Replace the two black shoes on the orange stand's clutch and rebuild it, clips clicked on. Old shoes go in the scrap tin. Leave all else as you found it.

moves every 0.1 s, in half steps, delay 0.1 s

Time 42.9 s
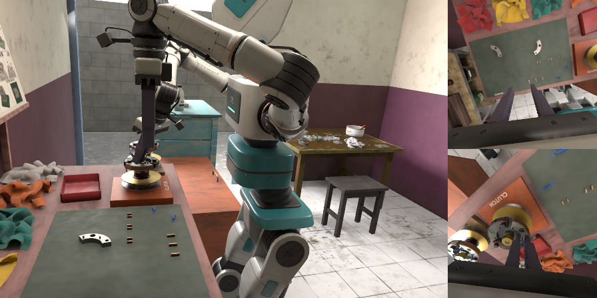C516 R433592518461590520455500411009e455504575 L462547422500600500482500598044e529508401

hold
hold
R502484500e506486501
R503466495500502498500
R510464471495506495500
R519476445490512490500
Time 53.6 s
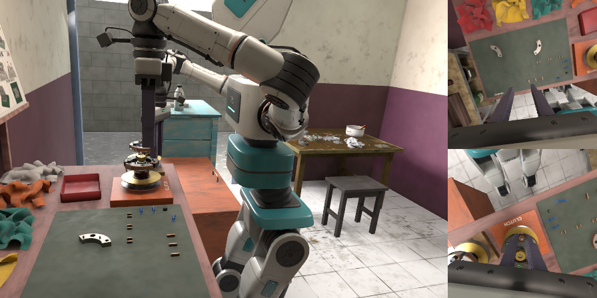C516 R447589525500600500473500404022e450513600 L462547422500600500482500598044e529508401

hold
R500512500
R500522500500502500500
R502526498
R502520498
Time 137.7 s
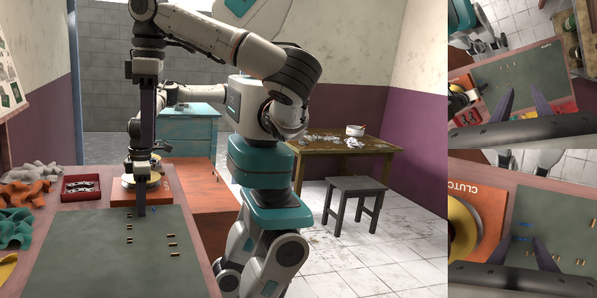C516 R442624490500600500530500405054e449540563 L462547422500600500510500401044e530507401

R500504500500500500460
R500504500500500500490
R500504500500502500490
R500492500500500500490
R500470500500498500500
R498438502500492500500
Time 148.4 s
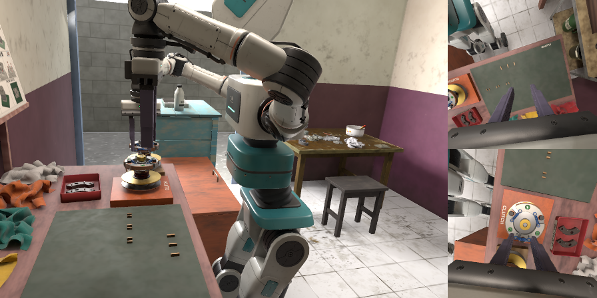C516 R432589537500600500404500471045e451516610 L462547422500600500510500401044e530506401

hold
R500500500500500500500
hold
hold
R503502493
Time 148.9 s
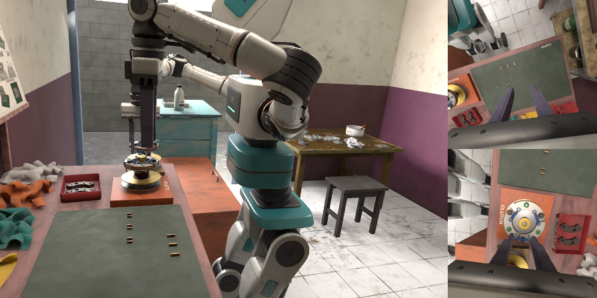C516 R431591538500600500404500474045e451517610 L462547422500600500510500401044e530506401

R504502489500498500500
R502506491
R501510496
R502514500
R500514500
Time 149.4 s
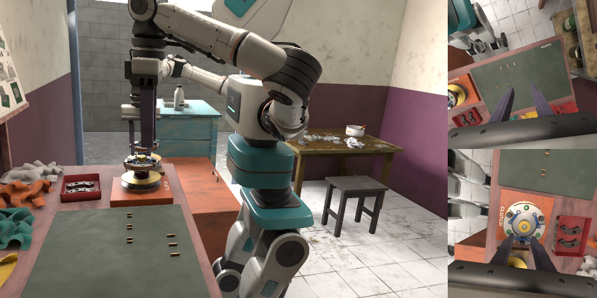C516 R432592536500600501404500473045e450517608 L462547422500600500510500401044e530506401

R500510500
R500508500500500500510
R500506500500500500504
hold
hold
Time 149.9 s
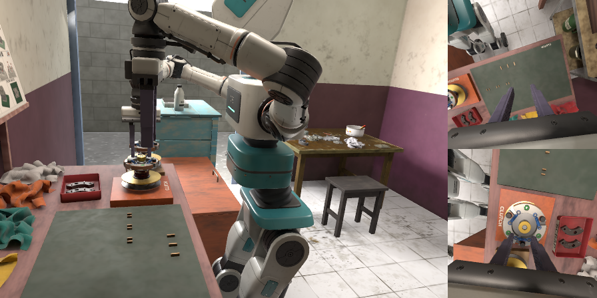C516 R432594536500600500404500473050e450518608 L462547422500600500510500401044e530506401

hold
hold
R500498500
R500492500
R500488500
R500490500
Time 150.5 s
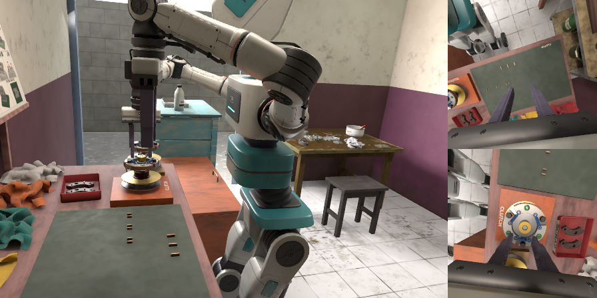C516 R432594536500600501404500473049e450518608 L462547422500600500510500401044e530506401

R498494500
R498496500
hold
hold
R500500500500500500492
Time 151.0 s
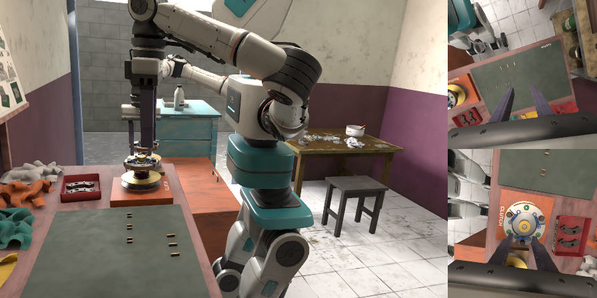C516 R432592536500600500404500473049e450517608 L462547422500600500510500401044e530506401

hold
hold
hold
R500502500
R502512500
R502520500
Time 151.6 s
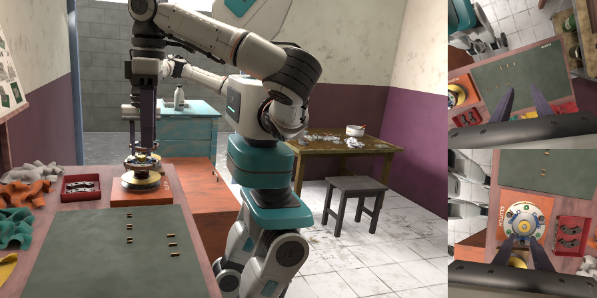C516 R432592536500600500404500473041e450517608 L462547422500600500510500401044e530506401

R500524500
R500530500
R502528500500500498500
R502524500
hold
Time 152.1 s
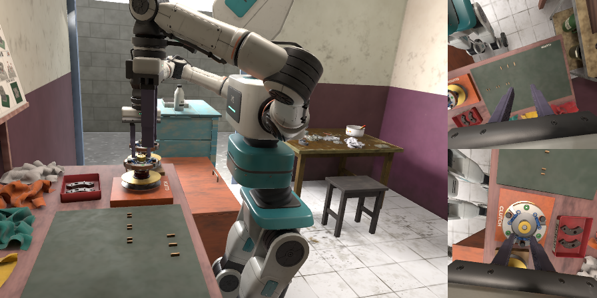C516 R432594536499600500404499473041e450519609 L463547422500600500510500401044e530506401

hold
R502504500e502494498
R502482500
R507446503
R516418507500500500519
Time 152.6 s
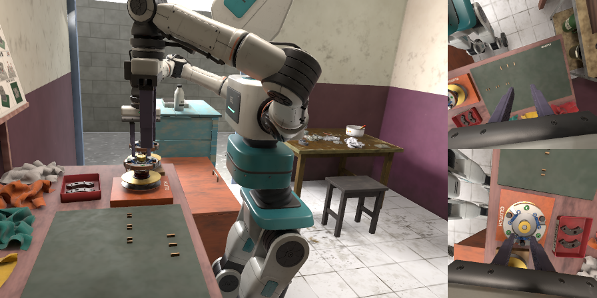C516 R432592536500600500404500473041e451517608 L462548422500600500510500401044e530507401

R538420516
R559436526
R573452534
R579460536e531474542
R581464536e533474542
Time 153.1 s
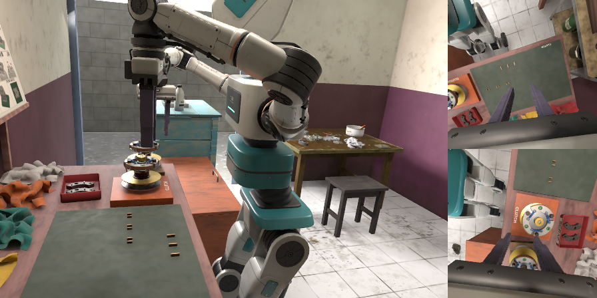C516 R446574543499600500404499473060e456509616 L462547422500600500510500401044e530506401

R581464536e533476540
R579466536
R574468533
R561474526
R543482518
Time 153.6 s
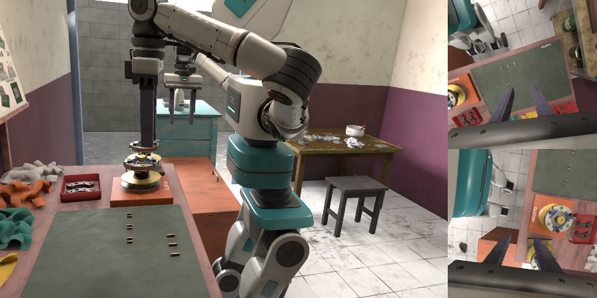C516 R467564552499600500404499473060e465503626 L462547422500600500510500401044e530507401

R521492510
hold
hold
hold
hold
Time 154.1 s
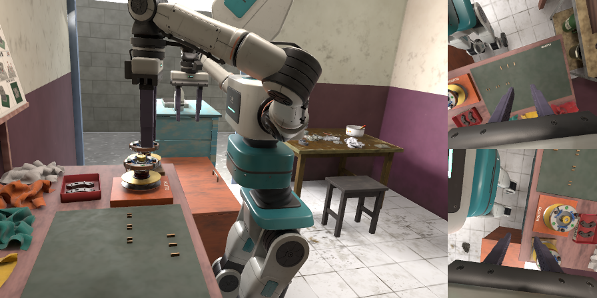C516 R471562554500600500404500473060e467502629 L462547422500600500510500401044e530507401

hold
hold
hold
hold
hold
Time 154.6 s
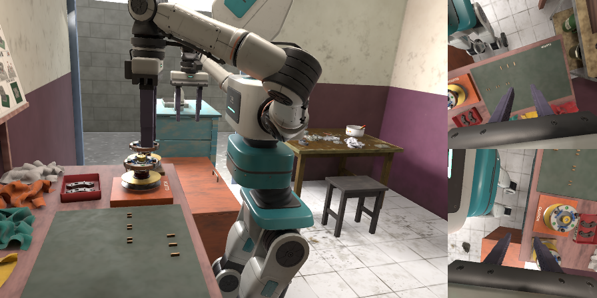C516 R471562554500600500404500473060e467502629 L462547422500600500510500401044e530507401

hold
hold
hold
hold
hold
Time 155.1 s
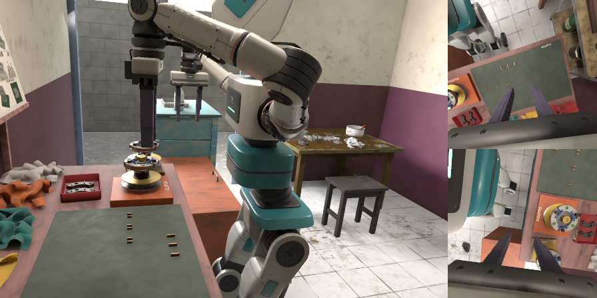C516 R471562554500600500404500473060e467502629 L462547422500600500510500401044e530507401

done
